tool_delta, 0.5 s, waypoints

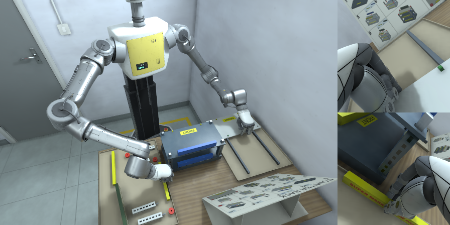R -44 838 379, 0 100 0, 96 0 28, 8, tips 16 38 136, 23 62 136, 7 62 137, -11 43 71. L 421 840 647, 6 98 -20, -27 21 94, 0, tips 22 -47 87, 19 -48 133, 7 -47 81, -11 -43 72. Base. Camera 871, -2 71 71, 100 2 0

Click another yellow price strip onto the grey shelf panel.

R500500455500500500492t508536485i498481492m499486494r500500500 L500500500501500499500t500499500i499498501m500500500r500500500 B500500500
